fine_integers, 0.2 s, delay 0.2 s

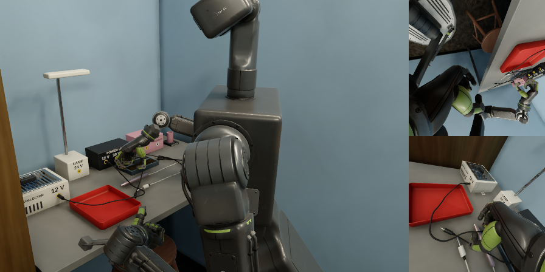R 432 -340 77, -1 23 -97, 96 28 5, 20, tips 16 23 107, 17 71 108, 6 44 74, -10 40 66, -21 39 60. L 260 -32 98, 11 -97 19, 12 21 97, 14, tips 17 -27 106, 17 -67 107, 7 -44 74, -10 -41 66, -22 -39 59. Base. Camera -28 733 624, 16 -93 -33, -98 -18 2
43234,-34010,7704,-17844,-23837,-2698,1969,1636,2266,10662,1674,7108,10765,588,4362,7388,-980,4007,6592,-2128,3922,5997,26016,-3205,9834,13663,1759,-228,1408,1701,-2663,10617,1736,-6744,10746,668,-4398,7357,-973,-4055,6575,-2171,-3922,5904,0,0,0

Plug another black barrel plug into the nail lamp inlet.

39594,-33132,5805,-16372,-21978,-4025,1979,1637,2248,10668,1658,7091,10773,584,4394,7313,-982,4007,6599,-2101,3926,6005,25983,-3205,9822,13660,1757,-222,1448,1734,-2604,10631,1738,-6750,10742,669,-4403,7329,-976,-4083,6534,-2135,-3932,5864,1,-3,-1
